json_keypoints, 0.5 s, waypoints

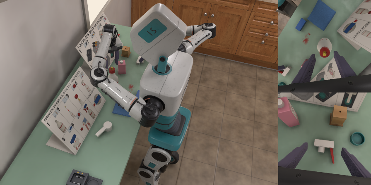R 327 -447 70, 45 3 -89, 6 -100 0, 106. L 416 -120 238, 0 0 -100, 63 78 0, 58. Base. Camera -166 994 1457, 22 -61 -76, -93 -37 3
{"right": {"points": [273.3, -450.9, 177.6, 323.2, -384.7, 70.5, 330.8, -510.0, 70.2]}, "left": {"points": [416.5, -120.7, 358.4, 440.9, -89.9, 238.5, 392.1, -150.8, 238.3]}, "base": [0.0, 0.0, 0.000]}

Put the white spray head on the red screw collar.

{"right": {"points": [292.1, -448.4, 136.3, 341.1, -381.5, 29.2, 350.5, -506.7, 28.9]}, "left": {"points": [406.0, -49.5, 357.4, 430.9, -18.9, 237.6, 382.1, -79.7, 237.3]}}
